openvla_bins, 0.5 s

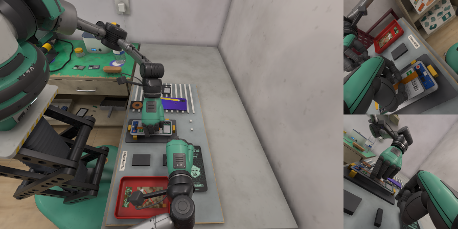R -1 108 527, -7 3 100, 3 -100 3, 0, tips 21 44 80, 17 48 124, 6 44 74, -10 40 66, -22 39 60. L -85 59 606, -5 62 78, -3 -79 62, 0, tips 18 -34 106, 19 -56 106, 6 -44 67, -10 -42 59, -21 -40 54. Base. Camera 538, 6 -65 -75

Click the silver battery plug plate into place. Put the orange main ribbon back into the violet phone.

128 128 128 128 128 128 0 128 128 128 128 128 128 128 128 128 128 128 128 128 128 128 128 128 128 128 128 128 23 129 130 128 127 123 129 128 128 130 128 129 133 128 128 131 128 128 128
